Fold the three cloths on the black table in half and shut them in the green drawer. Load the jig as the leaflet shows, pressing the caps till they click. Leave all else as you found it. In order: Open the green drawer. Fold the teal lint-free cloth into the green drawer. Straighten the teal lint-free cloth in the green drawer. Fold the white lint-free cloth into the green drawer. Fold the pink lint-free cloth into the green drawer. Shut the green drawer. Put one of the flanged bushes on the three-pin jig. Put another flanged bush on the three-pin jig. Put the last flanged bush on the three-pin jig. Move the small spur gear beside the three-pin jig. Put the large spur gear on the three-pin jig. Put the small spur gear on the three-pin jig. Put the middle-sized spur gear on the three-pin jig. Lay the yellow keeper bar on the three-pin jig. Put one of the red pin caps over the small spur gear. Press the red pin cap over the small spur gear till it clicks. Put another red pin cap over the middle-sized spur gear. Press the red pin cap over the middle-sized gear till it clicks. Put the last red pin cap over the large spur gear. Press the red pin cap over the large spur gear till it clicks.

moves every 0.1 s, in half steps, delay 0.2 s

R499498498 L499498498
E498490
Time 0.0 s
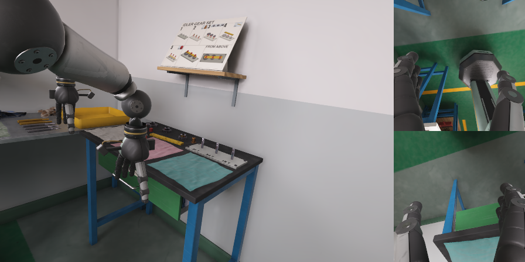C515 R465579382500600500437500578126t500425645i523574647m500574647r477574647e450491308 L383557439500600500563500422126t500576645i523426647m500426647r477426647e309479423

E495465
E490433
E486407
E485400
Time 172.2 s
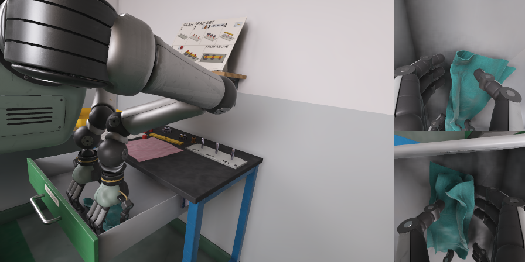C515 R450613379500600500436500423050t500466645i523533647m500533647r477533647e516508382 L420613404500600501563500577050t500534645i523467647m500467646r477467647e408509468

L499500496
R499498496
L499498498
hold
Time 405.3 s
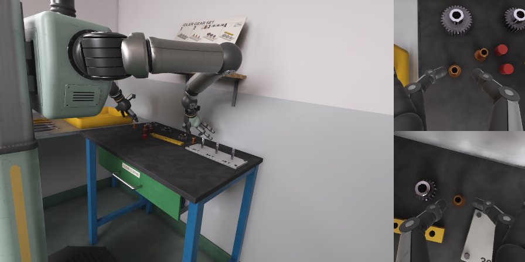C515 R507574523519580557595500469042t500469645i523603629m500529646r477603629e523482421 L407574569544580541568500426042t500531645i523397629m500471646r477398630e305489532

R500504506 L501498499500476500500
R500504503 L503496500501476501500
R500506500 L503496500501476501500
R501506499 L503498500500476500500
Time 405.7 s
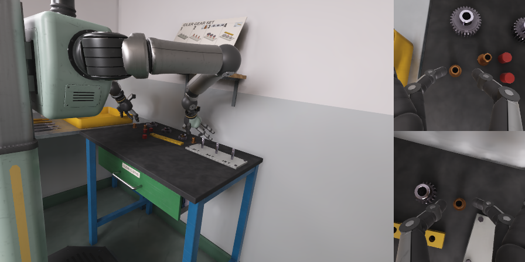C515 R507576525518580558595500469042t500469645i523603629m500529646r477603629e523483422 L407574569536580548581499441042t500531645i523397629m500471646r477397629e310488535

R500506497 L500498500500474500500
R500506497 L500498500501474501500
R500506497 L501498501501476501500
R500506497 L500500503500476500500
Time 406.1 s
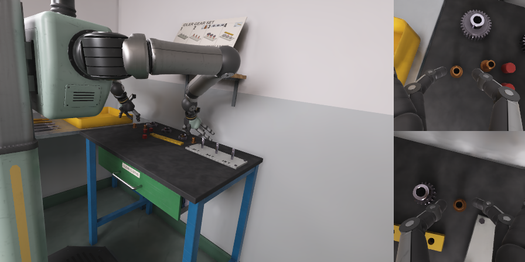C515 R507578526518580558595500469042t500469645i523603629m500529646r477603629e523484423 L407574570526580554590499457042t500531645i523397629m500471646r477397629e320486540

R499508499 L500500503500474500500
R499508499 L499502501501474501500
R499508499 L500502500501476501500e563488513
R500510497 L500504500500476500500
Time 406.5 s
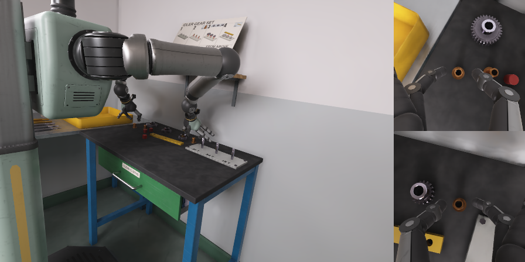C515 R507580526519580558595500469042t500469645i523603629m500529646r477603629e522486423 L407574571516580558597499475042t500531645i523397629m500471646r477397629e331484543

R500510497 L500516500500484500500
R500508497 L499530499500492500500
R499504499 L500532497
R499502499 L500528497
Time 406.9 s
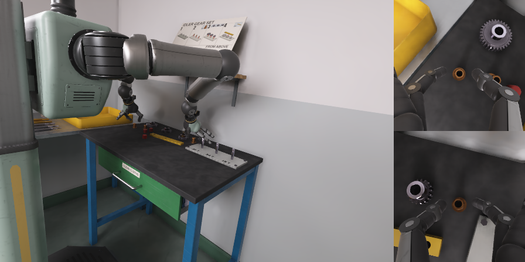C515 R507582526518580558595500469042t500469645i523603629m500529646r477603629e522487424 L407577572506580560600500490042t500531645i523397629m500471646r477397629e341483545

L500516497
hold
hold
hold
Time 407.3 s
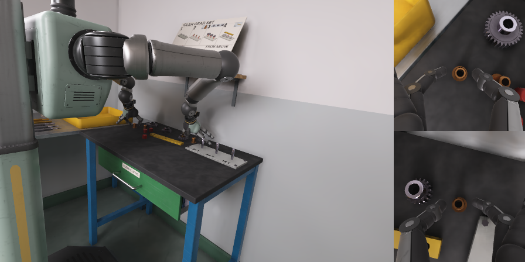C515 R507583526518580558595500469042t500469645i523603629m500529646r477603629e522488424 L407583572505580560600500492042t500531645i523397629m500471646r477397629e343486546

hold
L499498499
hold
L499498499
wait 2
Rt500504500m500497500 Lt500496500m500503500
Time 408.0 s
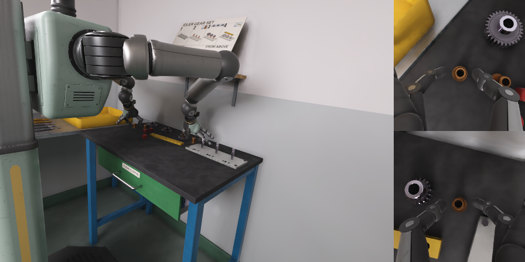C515 R507583526518580558595500469042t500469645i523603629m500529646r477603629e522488424 L407583572505580560600500491042t500531645i523397629m500471646r477397629e343486546

Rt500505500m500496500 Lt500495500m500505500
Rt500505500m500496500 Lt500495500
Rt500505500m500496500 Lt500495500m500505500
Rt500505500m500496500 Lt500495500m500505500
Rt500505500m500496500 Lt500495500m500505500
Rt500505500m500496500 Lt500495500m500505500
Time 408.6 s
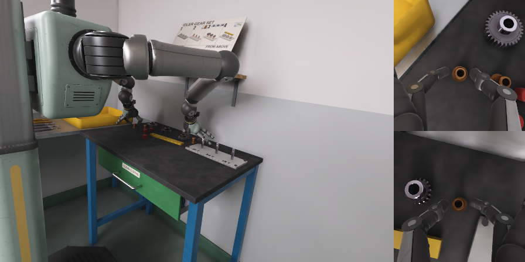C515 R507583526518580558595500469034t500474645i523603629m500525646r477603629e522488424 L407583572505580560600500491033t500526645i523397629m500476646r477397629e343486546

Rt500505500m500496500 Lt500495500m500505500
Rt500505500m500496500 Lt500495500m500505500
Rt500505500m500496500 Lt500495500m500505500
Rt500501500m500496500 Lt500501500m500505500
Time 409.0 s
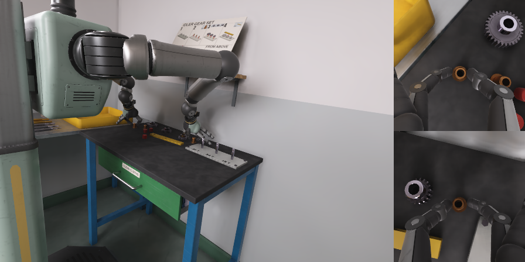C515 R507583526518580558595500469025t500479645i523603629m500521646r477603629e522488424 L407583572505580560600500491023t500521645i523397629m500481646r477397629e343486546

Rt500499500m500496500 Lt500498499m500503499
Rt500502500i500499501m500499500 Lt500494498i500503503m500509497r500503503
Rt500506498i500497502m500493498r500498502 Lt500489496i500506505m500514494r500506505
Rt500510496i500494505m500488495r500494505 Lt500488496i500506505m500515494
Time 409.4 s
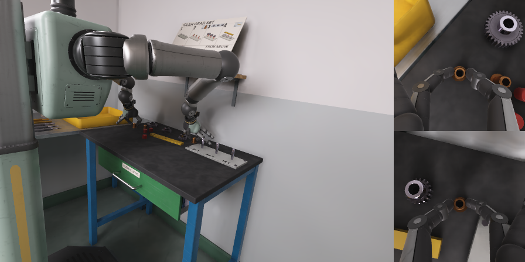C515 R507583526518580558595500469018t500482645i523603629m500517647r477603629e522488424 L407583572505580560600500491018t500520645i523397629m500484647r477397629e343486546

Rt500512495i500494505m500484493 Lt500488496i500506505m500516493r500506505
Ri500494505r500494505 Lt500489496i500506505r500506505
Ri500494505r500494505 Li500506505r500507505
Rt500510497i500493505r500494505 Li500507505r500507505
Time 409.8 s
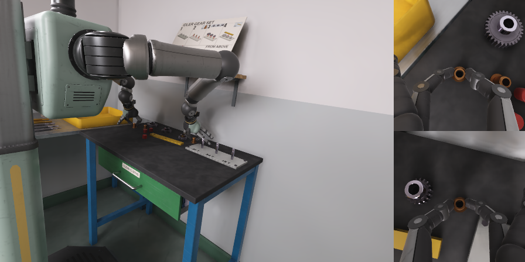C515 R507583526518580558595500469015t500484644i523598632m500516646r477598633e522488424 L407583572505580560600500491014t500517645i523403634m500485646r477403634e343486546

Ri500493504r500493505
Ri500493504 Lr500506504
Ri500493504
Ri500493504r500497502 Li500502501
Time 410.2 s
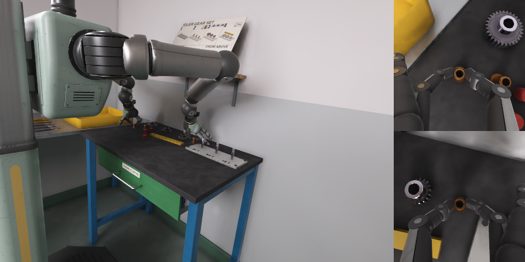C515 R507583526518580558595500469014t500484645i523591638m500515646r477592638e522488424 L407583572505580560600500491014t500517645i523410639m500485646r477410639e343486546

Ri500493504r500497502
Ri500493503
R499494499 L499492499i500503502r500499499
R499490499 L499484499
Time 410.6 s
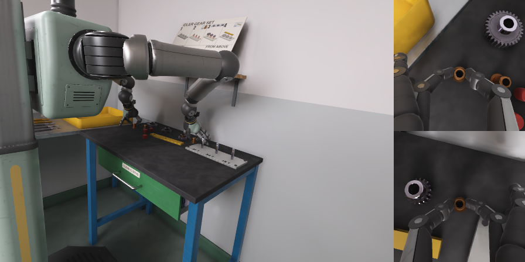C515 R507583526518580558595500469014t500484645i523583643m500516646r477588641e522488424 L407583572505580560600500491014t500517645i523413641m500485646r477415642e343486546

R500482497 L500472497
R499472496 L502460496501498501500i500501500r500502501
R499466496 L505454493501502501500
R497464494 L510454488500510500500r500504502
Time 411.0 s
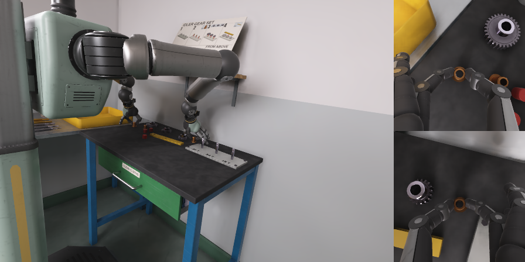C515 R507581526518580558595500469014t500484645i523578645m500516646r477586642e522487424 L407580572506580560600500491014t500517645i523415642m500485646r477414642e342485546

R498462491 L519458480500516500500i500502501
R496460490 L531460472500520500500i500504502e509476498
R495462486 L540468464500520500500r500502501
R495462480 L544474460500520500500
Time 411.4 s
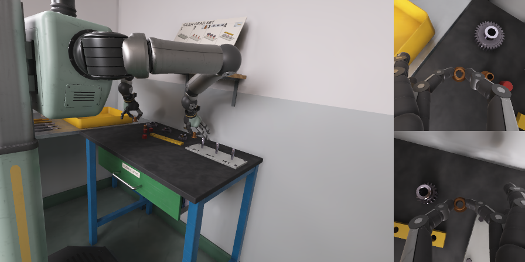C515 R506574525518579558595500469014t500484645i523578645m500516646r477586642e523482422 L409571569509580559599500485014t500517645i523416642m500485646r477418643e341480545

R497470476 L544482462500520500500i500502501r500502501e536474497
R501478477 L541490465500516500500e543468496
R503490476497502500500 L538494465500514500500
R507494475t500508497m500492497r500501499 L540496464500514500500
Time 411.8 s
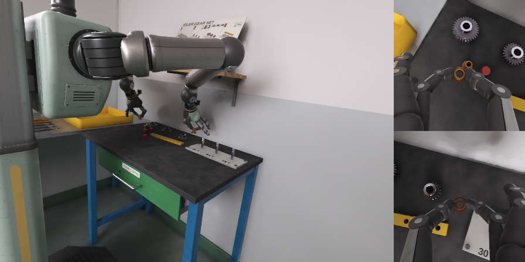C515 R505566521518579558595500469014t500484645i523578645m500515646r477586642e524478418 L419565562518580557595500470014t500517645i523419644m500485646r477419644e346475545

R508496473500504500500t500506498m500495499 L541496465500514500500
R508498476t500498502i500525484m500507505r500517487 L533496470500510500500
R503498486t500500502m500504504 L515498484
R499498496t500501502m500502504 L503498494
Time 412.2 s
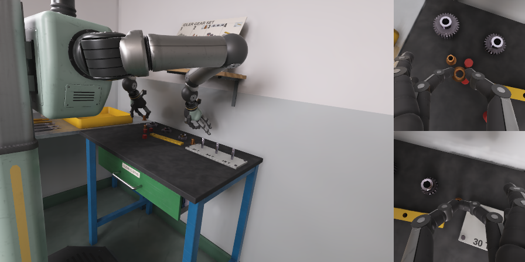C515 R507565516519580557595500467000t500491643i523578645m500505642r477586642e525477414 L428564554524580555592500460014t500517645i523420645m500485646r477420644e354472544

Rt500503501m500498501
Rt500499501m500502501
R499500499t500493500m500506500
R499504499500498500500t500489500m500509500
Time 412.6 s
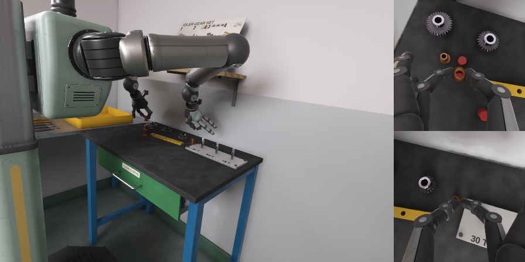C515 R507565515520580557594500467000t500491645i523602630m500508647r477602630e526477412 L430564553525580555591500458014t500517645i523420645m500485646r477420645e357472544

R497510503500494500500t500487500m500511500
R497514506500492500500t500487500m500512500
R497514506500490500500t500487500m500512500
R497514506501490499500
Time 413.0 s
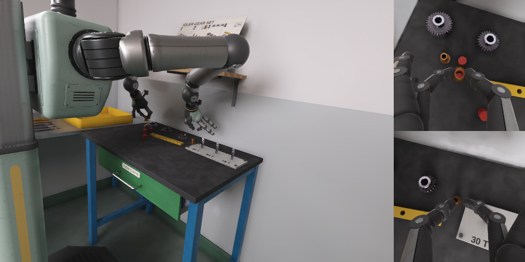C515 R507566515519580557595500469015t500483645i523602629m500516647r477603629e526477413 L430564553525580555591500458014t500517645i523420645m500485646r477420645e357472544

R497514506501492499500
R497516506500492500500
R497516506501490501500
R497516506500490500500
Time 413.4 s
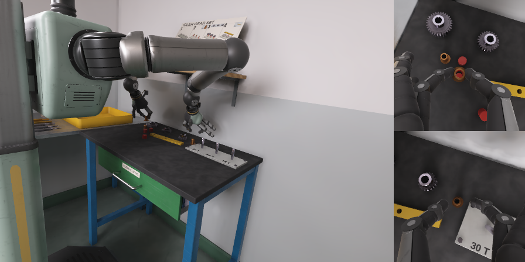C515 R507570517515580558597499476038t500471645i523602629m500527647r477603629e526480413 L430564553525580555591500458014t500517645i523420645m500485646r477420645e357472544

R498514504500492500500
R497514506500492500500
R497512506500492500500
R498508504
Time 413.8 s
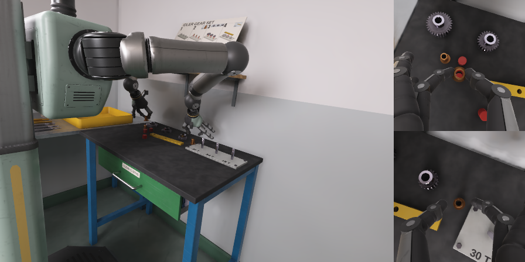C515 R506573519511580559598500482040t500470645i523602629m500528647r477603629e526482413 L430564553525580555591500458014t500517645i523420645m500485646r477420645e357472544

R499504501500498500500
hold
hold
hold
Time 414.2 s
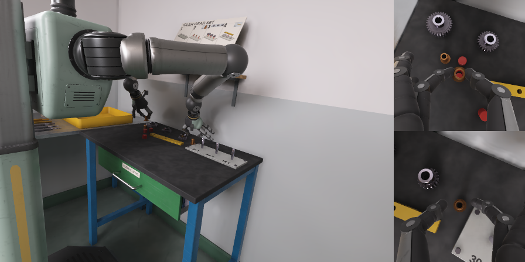C515 R506576520508580559599500486040t500470645i523602629m500528647r477603629e526484414 L430564553525580555591500458014t500517645i523420645m500485646r477420645e357472544

hold
hold
R497498500
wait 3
R499498496501498499500
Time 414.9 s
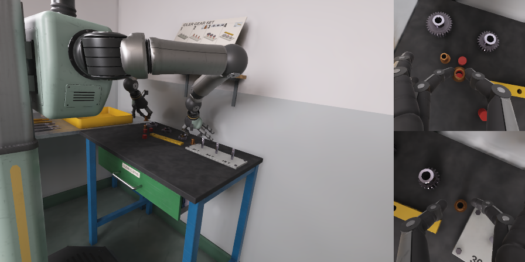C515 R506576520508580559599500486040t500470645i523602629m500528647r477603629e526484414 L430564553525580555591500458014t500517645i523420645m500485646r477420645e357472544

R499498496501494499500
R500500497500492497500
R500500497500490497500
R500502497502488496500
R502504496502488496500
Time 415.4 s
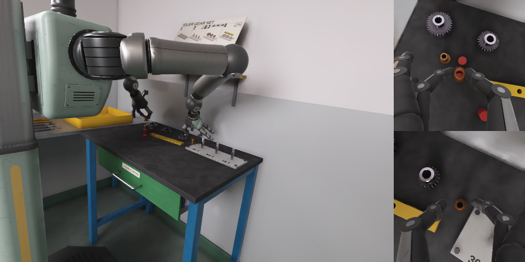C515 R506576520507580560599499490040t500470645i523602629m500528647r477603629e526484413 L430564553525580555591500458014t500517645i523420645m500485646r477420645e357472544

R500508497500488497500
R500510497500488497500
R500516497500492497500
R499524499
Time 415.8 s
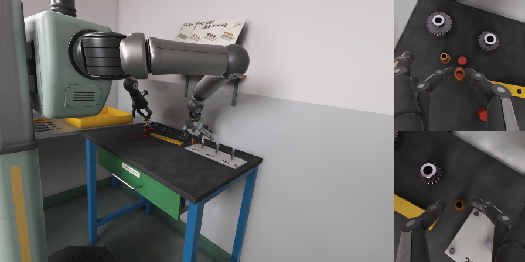C515 R506577519504579561600496499040t500470645i523602629m500528647r477603629e527484412 L430564553525580555591500458014t500517645i523420645m500485646r477420645e357472544

R499524499500498500500
R499520499500498500500
hold
R499502499
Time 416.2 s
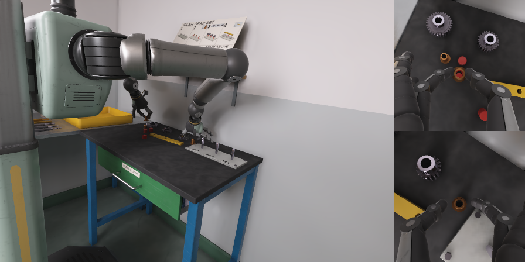C515 R506582519502580561600495503040t500470645i523602629m500528647r477603629e527487413 L430564553525580555591500458014t500517645i523420645m500485646r477420645e357472544

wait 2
Rt500502500m500498500
Rt500505500m500495500
hold
Rt500505500m500495500
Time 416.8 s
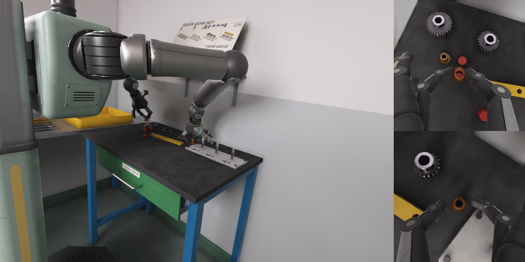C515 R506584519502580561600495504039t500471645i523602629m500527647r477603629e527488413 L430564553525580555591500458014t500517645i523420645m500485646r477420645e357472544

Rt500505500m500495500
Rt500505500m500495500
Rt500505500m500495500
Rt500505500m500495500
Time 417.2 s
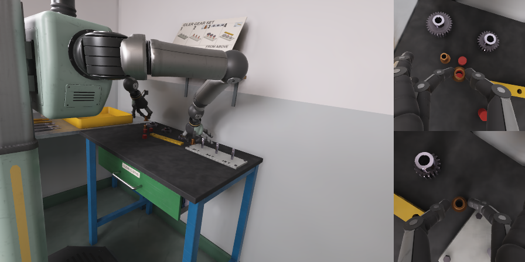C515 R506584519502580561600495504028t500476645i523603629m500522647r477603629e527488413 L430564553525580555591500458014t500517645i523420645m500485646r477420645e357472544

Rt500505500m500495500
Rt500505500m500495500
Rt500501500m500498500
Rt500506498i500498502m500490496r500499501
Rt500512495i500495504m500481491r500495504
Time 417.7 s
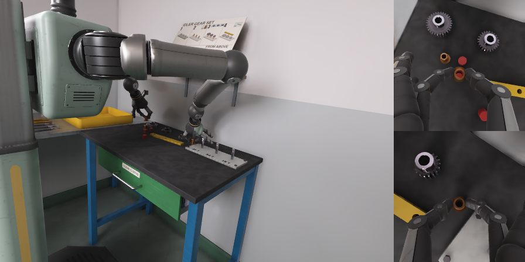C515 R506584519502580561600495504017t500482645i523603629m500516647r477603629e527488413 L430564553525580555591500458014t500517645i523420645m500485646r477420645e357472544

Rt500516493i500494505m500476488r500493506
Ri500494505r500493505
Rt500516493i500494505r500494505
Ri500494505r500494505
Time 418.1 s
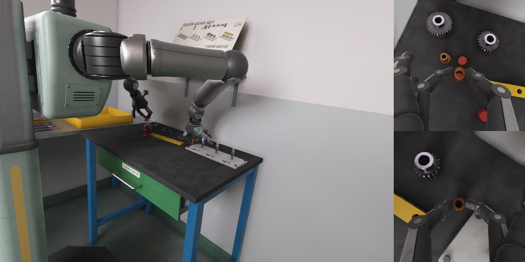C515 R506584519502580561600495504014t500483645i523598633m500514646r477598633e527488413 L430564553525580555591500458014t500517645i523420645m500485646r477420645e357472544

Ri500493505m500477490r500493504
Ri500493504r500494504
Ri500494504r500495503
Ri500493504m500477489r500493504
